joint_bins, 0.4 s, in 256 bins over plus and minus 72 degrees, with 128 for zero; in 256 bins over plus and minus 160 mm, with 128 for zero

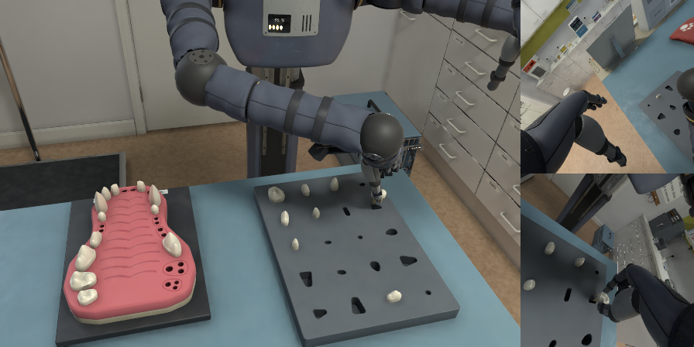R joints 79 -3 -90 62 120 -83 -113, 444 141 74, 5 25 -97, -98 20 0, 9, tips 15 30 125, 16 63 126, 7 44 67, -10 41 60, -21 41 54. L joints 83 55 -50 108 68 -98 43, 546 274 324, 0 0 -100, -100 0 0, 96, tips 15 12 123, 21 -106 124, 4 -106 125, -13 -107 122, -28 -104 102. Torso joints 738. Base. Camera 1133 -159 682, -77 8 -63, 8 100 2

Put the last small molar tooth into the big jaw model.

135 155 128 158 127 152 166 0 128 128 128 128 128 128 128 128 128 128 128 128 128 128 129 128 128 128 128 128 128 128 255 128 128 128 128 128 128 128 128 128 128 128 128 128 128 128 127 128 128 128
